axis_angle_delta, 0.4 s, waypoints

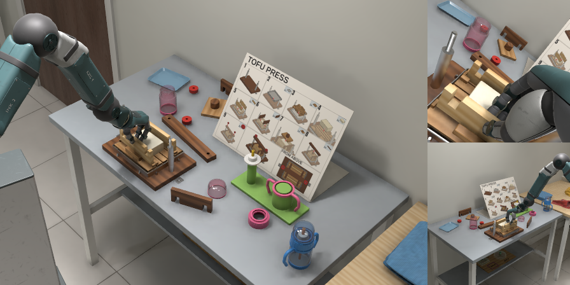R 308 -510 906, 14 2 -99, 23 -97 1, 7, tips 15 37 125, 22 58 125, 4 58 126. Base. Camera -1076 38 2137, 65 -39 -65, -51 -86 1

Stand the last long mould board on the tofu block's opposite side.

position: 0.0 0.0 -0.5; gripper: 0.0; thumb: 0.2 1.6 -0.6; index: -0.1 -1.0 -0.4; middle: 0.0 -0.6 -0.3
